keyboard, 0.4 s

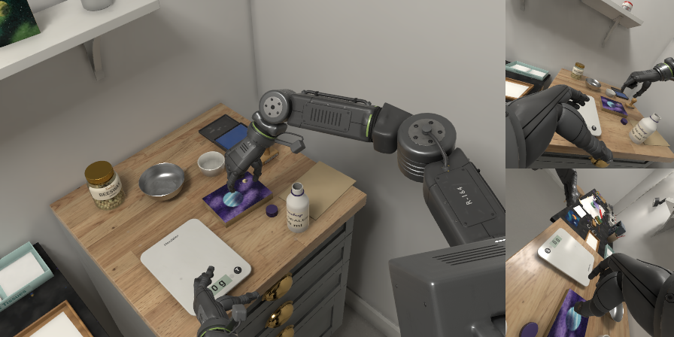R -77 769 736, -7 99 12, -85 0 -53, 29, tips 12 11 105, 12 69 105, 6 37 62, -8 34 56, -18 32 50. L -97 769 483, 48 44 76, 84 0 -54, 81, tips 12 10 103, 18 -90 104, 3 -90 106, -11 -90 103, -24 -88 85. Camera 923, -5 70 71, 100 8 0

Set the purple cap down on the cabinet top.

R> d2 s1
